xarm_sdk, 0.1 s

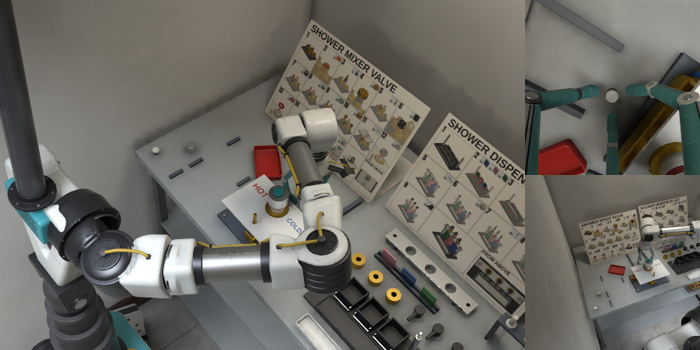R 581 -208 39, 0 0 -100, -100 4 0, 40, tips 0 -26 199, 23 13 200, -23 13 199. Camera -201 -833 1417, 43 44 -79, 75 -66 4
arm.set_servo_cartesian([580.7, -208.2, 39.1, 179.9, 0.0, -92.1])
arm.set_gripper_position(194)
arm.move_thumb(0.0, -26.4, 199.2)
arm.move_index(22.6, 13.1, 199.5)
arm.move_middle(-22.9, 13.2, 199.4)

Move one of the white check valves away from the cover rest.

arm.set_servo_cartesian([580.5, -207.6, 22.8, 179.9, 0.1, -92.2])
arm.move_thumb(0.0, -26.6, 199.3)
arm.move_index(22.9, 13.2, 199.6)
arm.move_middle(-23.1, 12.9, 199.7)
